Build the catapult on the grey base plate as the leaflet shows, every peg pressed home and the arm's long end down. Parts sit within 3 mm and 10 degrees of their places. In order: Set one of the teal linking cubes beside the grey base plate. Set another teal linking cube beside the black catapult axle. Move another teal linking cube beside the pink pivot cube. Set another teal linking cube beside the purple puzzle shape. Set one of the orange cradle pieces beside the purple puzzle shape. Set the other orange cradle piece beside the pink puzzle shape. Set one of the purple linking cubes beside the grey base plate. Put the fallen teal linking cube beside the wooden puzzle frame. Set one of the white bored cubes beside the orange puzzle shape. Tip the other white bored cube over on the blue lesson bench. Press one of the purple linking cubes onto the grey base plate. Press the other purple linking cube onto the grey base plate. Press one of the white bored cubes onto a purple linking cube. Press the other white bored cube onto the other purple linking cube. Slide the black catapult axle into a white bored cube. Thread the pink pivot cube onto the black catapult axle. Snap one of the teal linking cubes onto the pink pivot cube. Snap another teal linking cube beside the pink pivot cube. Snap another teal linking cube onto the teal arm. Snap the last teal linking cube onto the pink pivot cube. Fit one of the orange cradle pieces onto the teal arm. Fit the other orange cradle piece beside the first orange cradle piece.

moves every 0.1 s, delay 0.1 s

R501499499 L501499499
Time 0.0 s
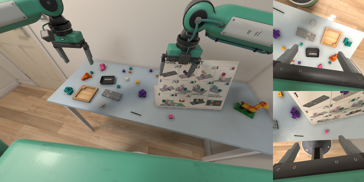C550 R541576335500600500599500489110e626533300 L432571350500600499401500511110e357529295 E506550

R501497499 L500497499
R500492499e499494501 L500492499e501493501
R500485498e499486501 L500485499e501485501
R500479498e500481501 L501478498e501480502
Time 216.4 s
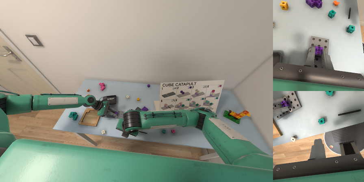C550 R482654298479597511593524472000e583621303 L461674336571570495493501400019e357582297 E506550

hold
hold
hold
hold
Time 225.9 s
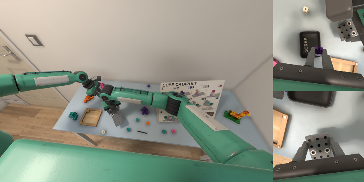C550 R458665338500600501585499552059e548605315 L438653360546589497493500400019e356563299 E506550

R497506500500472500500
R497507500500472500500
R497508499501473500500
R497509499501475500500e493495501
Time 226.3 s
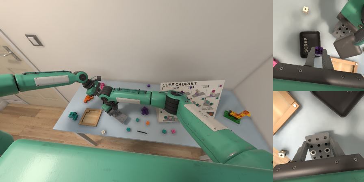C550 R456669338500600501556500583059e546603315 L438653360546589497493500400019e356563299 E506550

R498510499501478500500
R499512500500483500500
R499516499500490500500
R499513499
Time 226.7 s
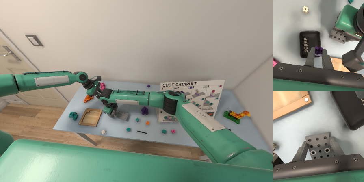C550 R455675338500600501529499596059e544603315 L438653360546589497493500400019e356563299 E506550

R501506499
R501500499500500500500
hold
hold
R501499499
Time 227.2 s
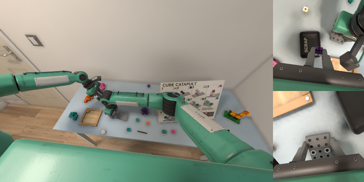C550 R455677338500600501527499596059e543604314 L438653360546589497493500400019e356563299 E506550

R501501499
R501502499
R501502499
R501498499
hold
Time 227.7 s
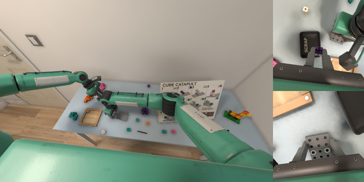C550 R455678338501600501527499596059e543604314 L438653360546589497493500400019e356563299 E506550

hold
hold
hold
hold
R500499499500500500515
